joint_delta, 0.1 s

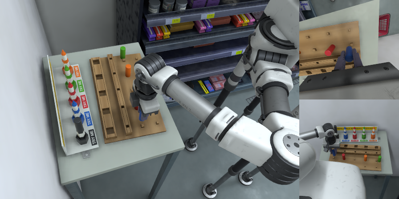R joints -65 99 88 128 82 86 115, 619 6 83, 0 0 -100, -5 100 0, 21. Torso joints 637. Base. Camera 787 392 776, -25 -52 -82, -95 28 11

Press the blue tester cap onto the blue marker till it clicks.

R556520474412466526528490
